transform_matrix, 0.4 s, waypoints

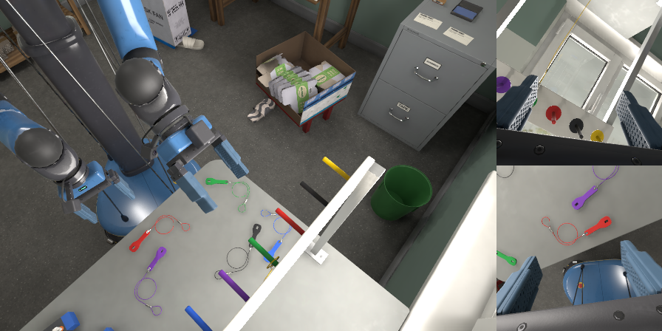R 469 -39 222, 25 14 -96, 3 -99 -14, 94. L 668 191 436, 83 21 -52, -43 83 -36, 94. Camera 885 115 910, -42 24 -87, 52 86 -1
right matrix: 0.967 0.027 0.253 0.469 -0.009 -0.990 0.142 -0.039 0.254 -0.140 -0.957 0.222; gripper: 0.094
left matrix: -0.357 -0.435 0.827 0.668 -0.525 0.826 0.207 0.191 -0.773 -0.360 -0.523 0.436; gripper: 0.094

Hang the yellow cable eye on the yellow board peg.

right matrix: 0.967 0.028 0.252 0.469 -0.009 -0.990 0.143 -0.039 0.254 -0.141 -0.957 0.222
left matrix: -0.455 -0.280 0.845 0.729 -0.132 0.960 0.247 0.157 -0.880 0.000 -0.474 0.465
